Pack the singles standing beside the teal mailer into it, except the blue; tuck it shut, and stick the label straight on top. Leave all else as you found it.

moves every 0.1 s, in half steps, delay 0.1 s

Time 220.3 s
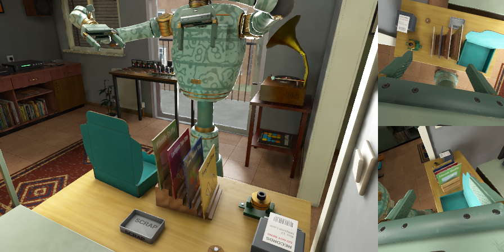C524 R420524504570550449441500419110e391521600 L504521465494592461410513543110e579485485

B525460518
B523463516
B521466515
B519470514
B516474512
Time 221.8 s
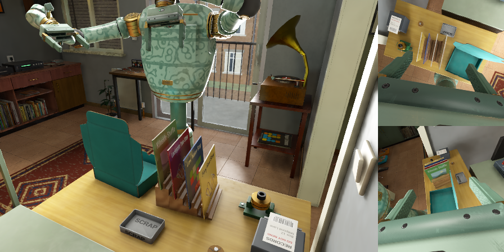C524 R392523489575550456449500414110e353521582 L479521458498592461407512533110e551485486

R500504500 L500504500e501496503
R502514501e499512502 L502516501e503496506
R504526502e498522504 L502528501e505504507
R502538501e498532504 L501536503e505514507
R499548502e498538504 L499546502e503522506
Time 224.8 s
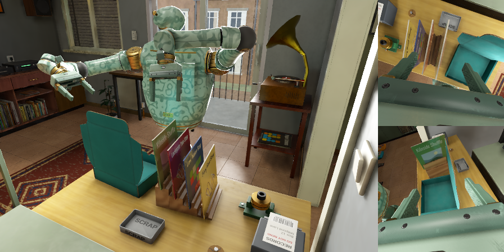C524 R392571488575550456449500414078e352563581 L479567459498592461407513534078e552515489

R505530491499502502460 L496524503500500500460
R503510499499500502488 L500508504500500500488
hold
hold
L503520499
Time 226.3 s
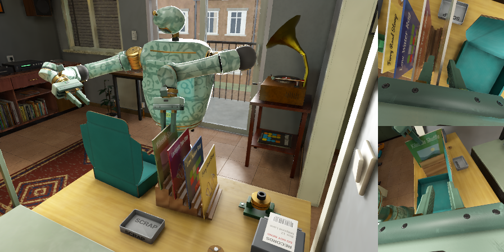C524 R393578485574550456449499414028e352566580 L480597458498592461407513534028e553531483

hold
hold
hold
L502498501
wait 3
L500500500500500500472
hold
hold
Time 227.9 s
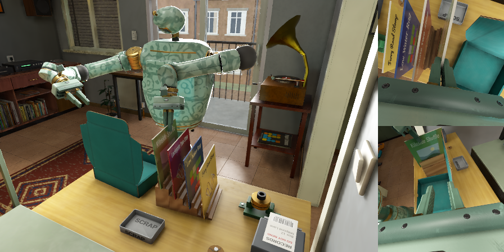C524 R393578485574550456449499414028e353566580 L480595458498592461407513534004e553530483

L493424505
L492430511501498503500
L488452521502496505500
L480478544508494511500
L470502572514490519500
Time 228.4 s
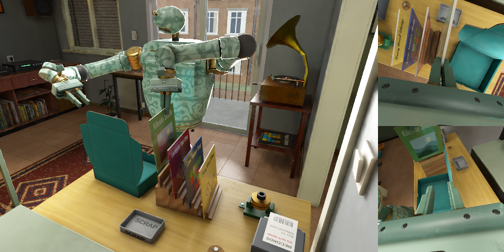C524 R393578485574550456449499414028e353566580 L478579462496593462406509533004e552521486

L455526587518492526500
L440548584520498529500
L429564568519506531500
L418572551516516534500
L410570544512522536500
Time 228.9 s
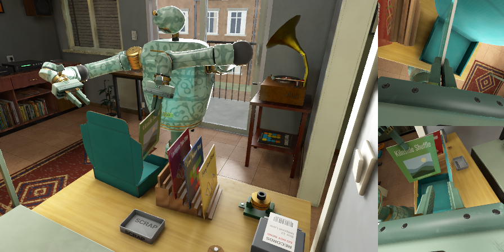C524 R393578485574550456449499414028e353566580 L462590482473594478407480531004e549526484

L405562544507524538500
L415552538502522533500
L439540524500516525500
L464524512500510516500
L486510504
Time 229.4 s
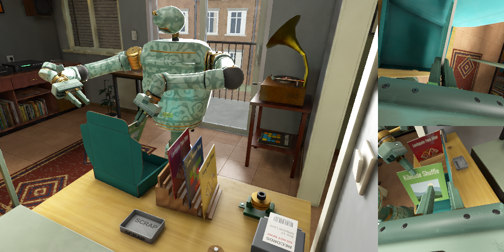C524 R393578485574550456449499414028e353566580 L441605491445583490423454545004e542548480

L497502501
L500500500499500502500
hold
hold
L493514496
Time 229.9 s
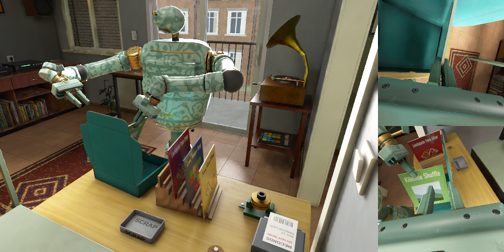C524 R393578485574550456449499414028e353566580 L440606491443582491424453546004e542551480

L488532493
L489546496
L493552501
L496550503
L498544504
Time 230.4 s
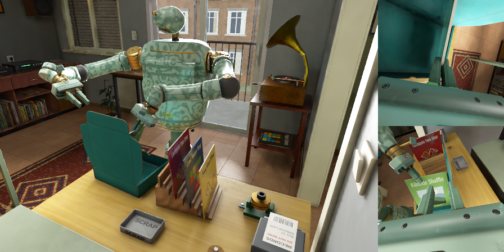C524 R393578485574550456449499414028e352566580 L438616490443582491424453546004e539558481

L498532504
L500522500
L502510501
hold
hold
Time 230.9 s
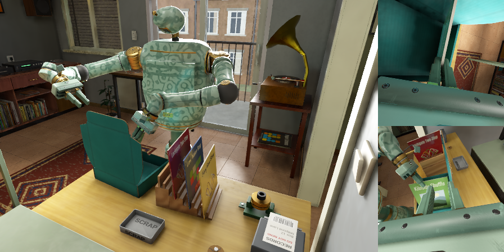C524 R393578485574550456449499414028e353566580 L437623490443582491424453546004e539563482

hold
L517514489496498495524
L538532477491498491500
L552548472492500486500
L556556469491500484500
L550562471491500484500
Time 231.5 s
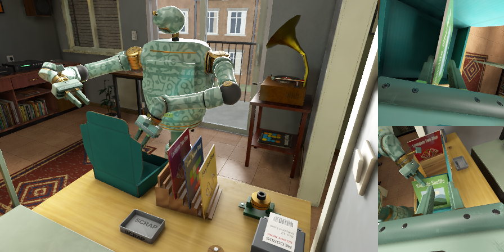C524 R393578485574550456449499414028e353566580 L444629486449585487422460547028e542565482

L544564474492500486500
L537562479495500493500
L529560484497500496500
L519556490497500496500e501522507
L512552495497500494500
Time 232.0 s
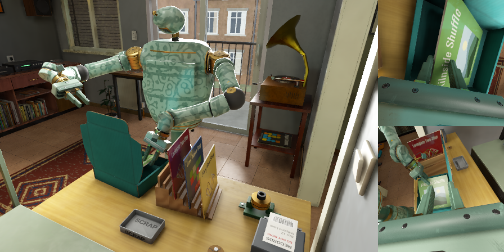C524 R393578485574550456449499414028e352566580 L455646479457588482418470549032e547571484

L505546498494500490500
L504532502492500489500
L514492508
L526452512498500495500
L533426507498498495500
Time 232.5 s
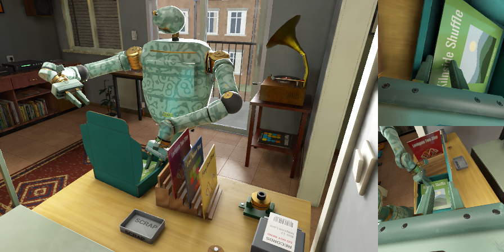C524 R393578485574550456449499414028e353566580 L457654479461590479417476550034e545575485

L535412499500498491500
L535402478501496485500e514416483
L532396458505492478500
L533394448507490474500
L536392447508490473500
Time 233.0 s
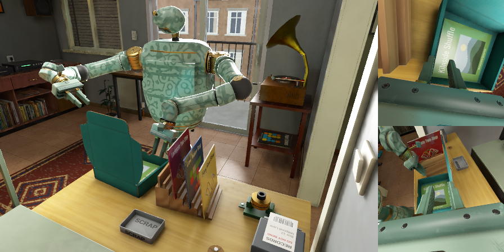C524 R393578485574550456449499414028e353566580 L467631475472594479413485547028e551557482

L542392448510490474500
L543394451510490474500
L546392450511492476500
L546394450512492479500
L547396448512492482500
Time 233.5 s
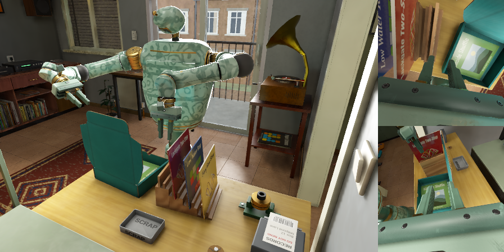C524 R393578485574550456449499414028e353566580 L478603461497599485408503538028e551535482

L544400449511494483500
L536418458509496487500
L525442471508498490500
L513470484503498495500
hold
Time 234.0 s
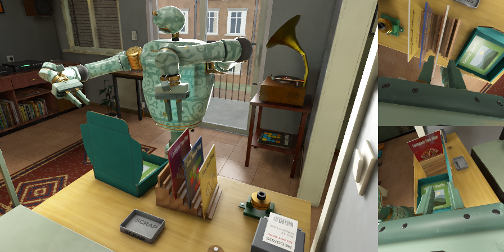C524 R393578485574550456449499414028e352566580 L489580449510599495407511535028e548523485

hold
hold
L503520499
L505544498501500498500
L510564499
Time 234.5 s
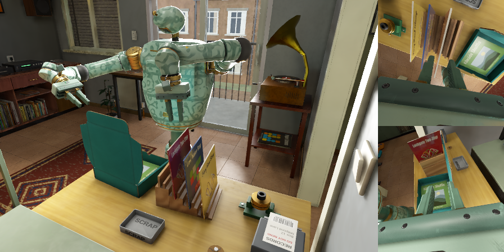C524 R393578485574550456449499414028e353566580 L489582448511599495407512534028e548523485

L510572499
L508568498
L507556499
L505544498
L505536498
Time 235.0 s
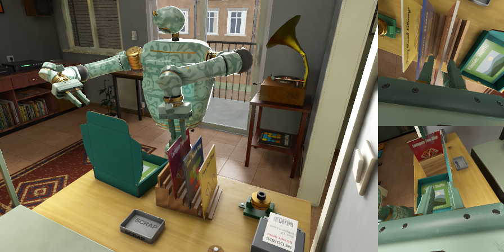C524 R393578485574550456449499414028e353566580 L491600448512599496407513534028e549533482

L503522499
hold
hold
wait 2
L502498501500500500472
hold
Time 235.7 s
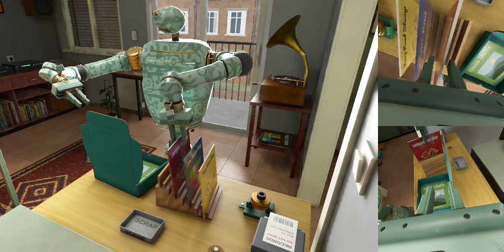C524 R393578485574550456449499414028e352566580 L492604447512599496407513534028e550536482

hold
hold
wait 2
L499496502
L496474503
L495446504
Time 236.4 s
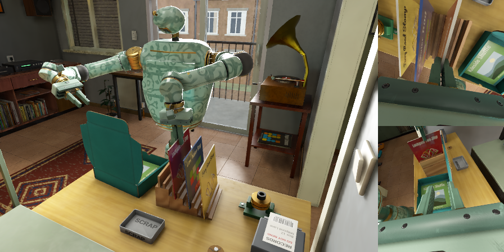C524 R393578485574550456449499414028e352566580 L492604447511599496407512534004e550536482

L493424505
L489410508
L481412517
L470424529501502503500
L455446548504504505500
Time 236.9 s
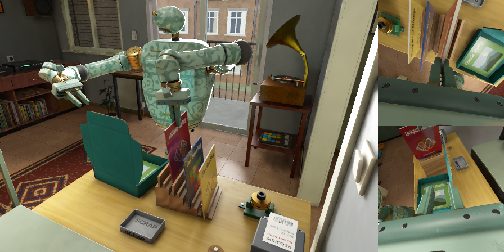C524 R393578485574550456449499414028e353566580 L489584449512599496407512534004e548525484

L443468567507506508500
L427498579512506516500
L418524583516506525500
L414548578520508529500
L413562567521508532500
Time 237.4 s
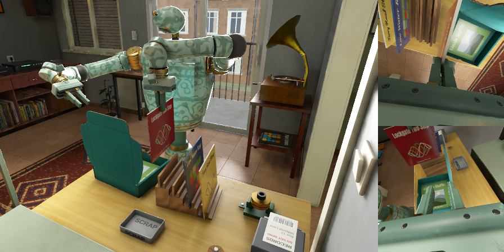C524 R393578485574550456449499414028e353566580 L472579467499600504408498539004e542521485

L409570557520508534500
L407570549516508534500
L404568543510508531500
L406564538507508529500
L423552528504508525500
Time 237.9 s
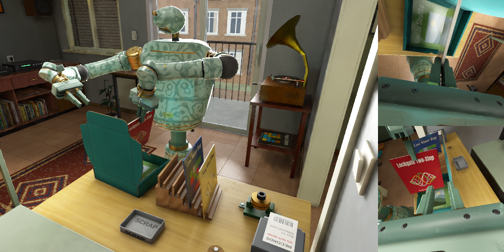C524 R393578485574550456449499414028e353566580 L447597482472594521417466543004e534540481

L447536517501504519500
L473518508500502512500
hold
hold
hold
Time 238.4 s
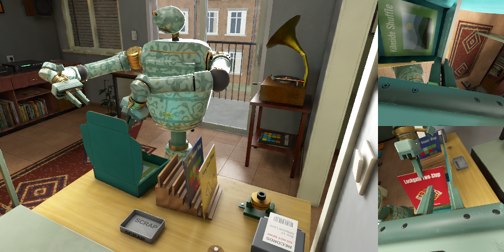C524 R393578485574550456449499414028e353566580 L434605487460589524424454546004e529551481

L493516496
L488532493
L489544496
L493552501499500502500
L496548503
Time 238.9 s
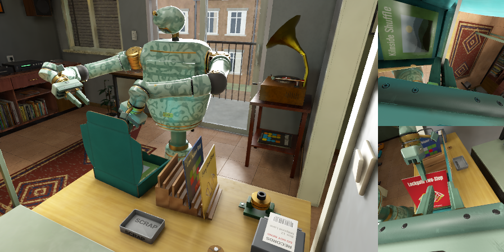C524 R393578485574550456449499414028e352566580 L432611486460589524424454546004e526555482

L501542503
L501530503
L500520500
L500508500
hold
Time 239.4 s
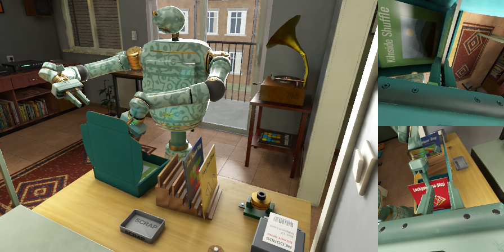C524 R393578485574550456449499414028e353566580 L432622486460588524424453546004e525561483

hold
hold
L519516490501500498524
L538534477497500496500
L550550471497500494500
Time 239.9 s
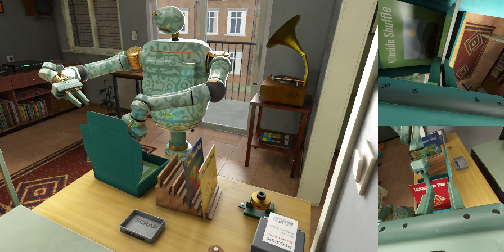C524 R393578485574550456449499414028e353566580 L434625485460589524424454546021e526562483

L555558471497500494500
L552566472497500494500
L543568476496500495500e518526505
L533566482
L527562485499500497500
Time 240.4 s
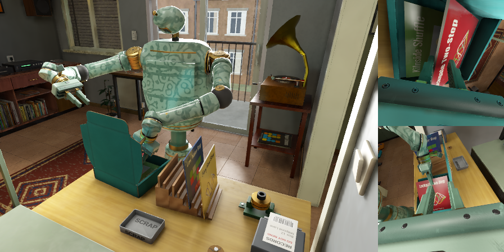C524 R393578485574550456449499414028e353566580 L447641477465591521422459547028e533569483

L519558490496500491500
L513550493489500483500
L506542497486500479500
L506524497486500479500
L510480494492500486500
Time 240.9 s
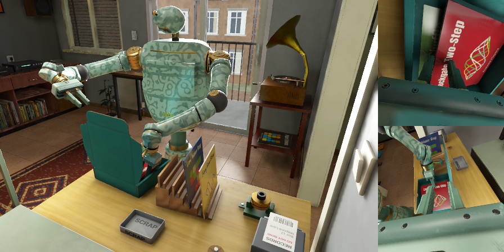C524 R393578485574550456449499414028e353566580 L451656475477596514418473550028e529574486

L519434490496500495500
L536406481496498498500
L548398474498496495500
L560398465498494492500e550424484
L572402460497494489500
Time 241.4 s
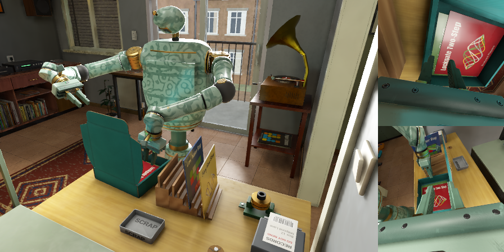C524 R393578485574550456449499414028e353566580 L460636470483598509415480549028e535562482

L581406456496492486500
L587410454495492484500
L590416451493492483500
L593418451493492483500
L596424450493490483500
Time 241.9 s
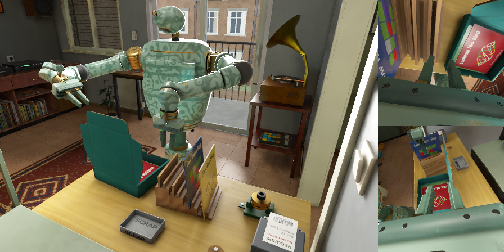C524 R393578485574550456449499414028e353566580 L482612457495600502410495543028e550544481

L601430448493490483500
L605442446494492485500
L607450447494492485500
L588466457495494488500
L565478469498496492500
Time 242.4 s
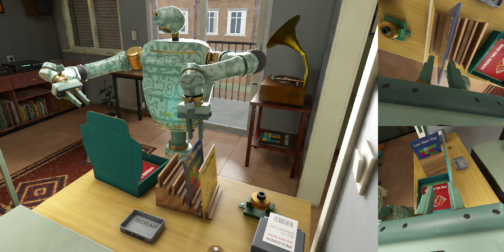C524 R393578485574550456449499414028e353566580 L509595442509600496407509536028e563534485

L535488482
L512496495499498497500
hold
hold
L503520499
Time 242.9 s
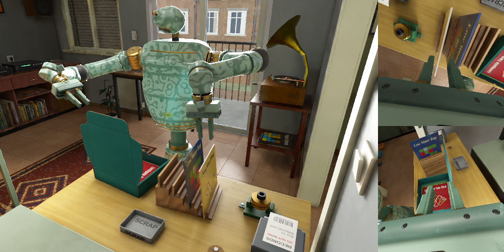C524 R393578485574550456449499414028e353566580 L515594439512599496407512534028e566533486

L505544498
L507564499
L508570498
L507566499
L507556499
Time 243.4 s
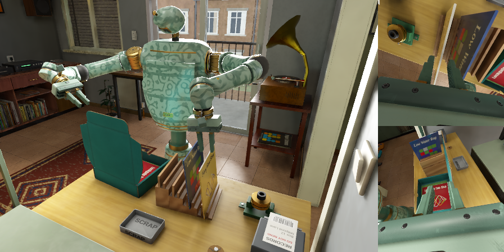C524 R393578485574550456449499414028e353566580 L517608439512599496407513534028e567539486

L507546499
L504536500
L502520501
hold
hold
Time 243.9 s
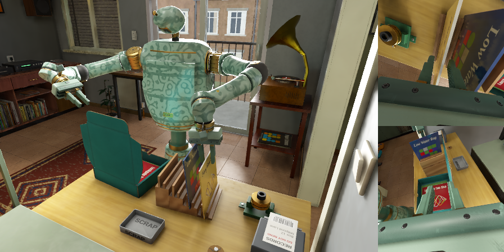C524 R393578485574550456449499414028e353566580 L518618438512599496407512534028e566545485

hold
L500498500500500500472
hold
hold
L502500501
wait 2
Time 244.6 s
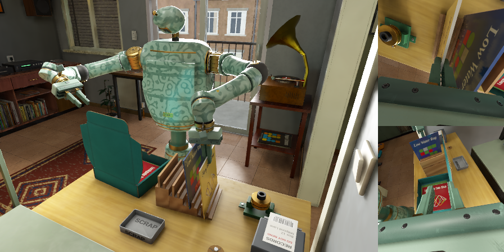C524 R393578485574550456449499414028e353566580 L518618438512599496407512534004e566545485

L499486502
Re500500500 L496462503e499474502
L494434503
L491414504
L486402508496502495500
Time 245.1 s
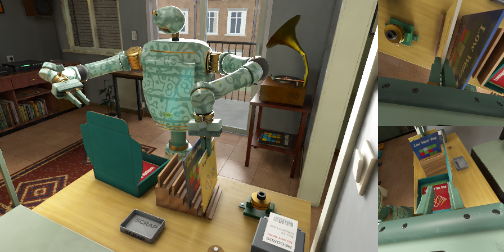C524 R393578485574550456449499414028e353566580 L517608439512599496407512534004e567541485

L480394516491508488500
L471390523486512479500
L465390531482514474500
L458394539480516473500
L452398547480520473500
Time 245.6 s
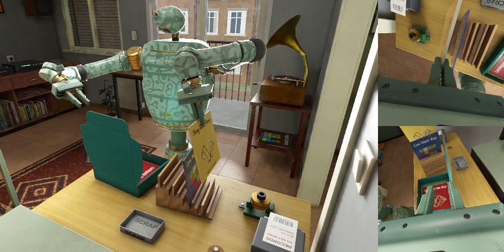C524 R393578485574550456449499414028e353566580 L510579444526595482414531540004e561524487

L444406552483520477500
L434416558487520482500
L425438562496520491500
L420462563504518502500
L414492565512516516500
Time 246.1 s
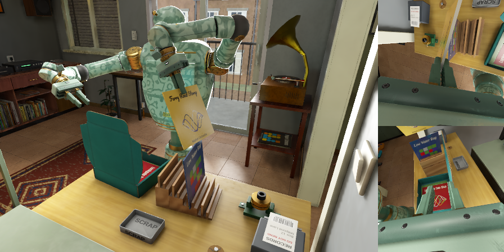C524 R393578485574550456449499414028e353566580 L493558459535588467428548550004e546504493

L408522564521512528500
L407550558529506534500
L405572553533500539500
L410584544533496539500e485582457
L414590540532494538500
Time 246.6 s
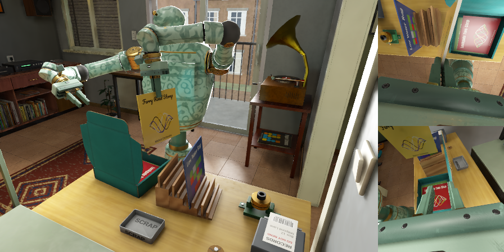C524 R393578485574550456449499414028e353566580 L468569475507599487423514562004e537510490

L417592535530494537500
L417592530530492537500
L416592529529490534500
L417588527527490533500
L427576524524490531500
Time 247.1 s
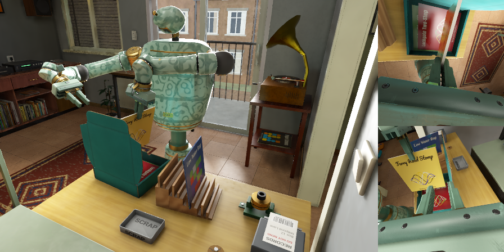C524 R393578485574550456449499414028e353566580 L445594484475596515421471554004e532535482

L447554517519492524500
L467534510512494516500
hold
L497502501501500503500
hold
